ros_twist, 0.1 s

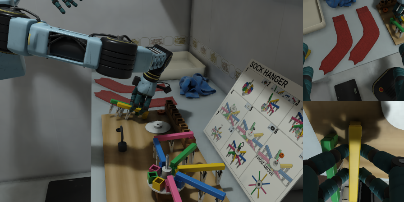R 456 -197 861, -28 28 -92, -46 -88 -13, 7, tips 19 -10 130, 19 13 131, -19 12 131, -19 -11 130. L 386 183 1204, 55 -41 -73, -67 -73 -9, 112, tips 19 66 131, 19 -66 131, -19 -66 131, -19 66 131. Base. Camera -55 -1053 1339, 51 75 -41, 83 -56 0

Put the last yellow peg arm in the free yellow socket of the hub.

right_twist: {linear: {x: -0.006, y: -0.016, z: 0.087}, angular: {x: -0.05, y: -0.06, z: 0.05}}
right_gripper: {position: 0.000}
right_thumb: {thumb_x: 0.000, thumb_y: 0.000, thumb_z: 0.000}
right_index: {index_x: 0.000, index_y: 0.000, index_z: 0.000}
right_middle: {middle_x: 0.000, middle_y: 0.000, middle_z: 0.000}
right_ring: {ring_x: 0.000, ring_y: 0.000, ring_z: 0.000}
left_twist: {linear: {x: 0.000, y: 0.000, z: 0.000}, angular: {x: 0.00, y: 0.00, z: 0.00}}
left_gripper: {position: 0.112}
left_thumb: {thumb_x: 0.000, thumb_y: 0.000, thumb_z: 0.000}
left_index: {index_x: 0.000, index_y: 0.000, index_z: 0.000}
left_middle: {middle_x: 0.000, middle_y: 0.000, middle_z: 0.000}
left_ring: {ring_x: 0.000, ring_y: 0.000, ring_z: 0.000}
cmd_vel: {linear: {x: 0.000, y: 0.000}, angular: {z: 0.00}}
